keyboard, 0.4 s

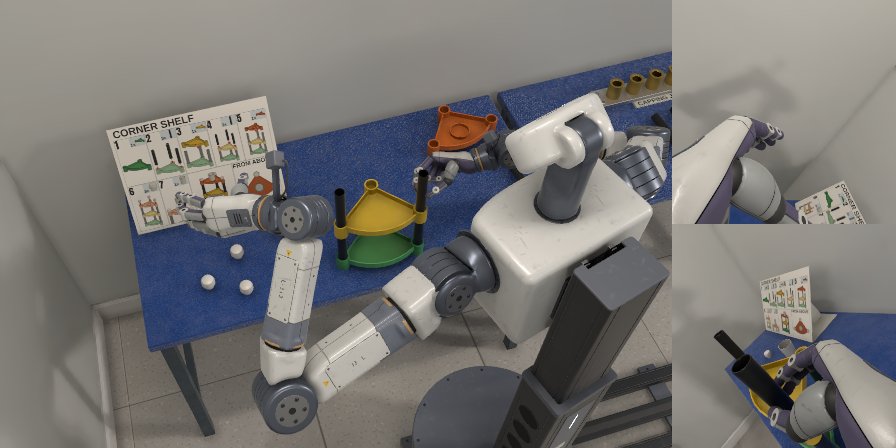R 162 1380 1089, -63 41 -66, -72 3 70, 19, tips 14 29 124, 24 62 126, 7 62 125, -10 42 56, -22 42 51. L -254 1015 814, -39 45 81, 91 3 42, 96, tips 15 12 123, 21 -106 124, 4 -106 125, -13 -107 122, -28 -104 102. Base. Camera 1632, -3 81 58, 100 3 0

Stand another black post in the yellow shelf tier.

R> f8 x15
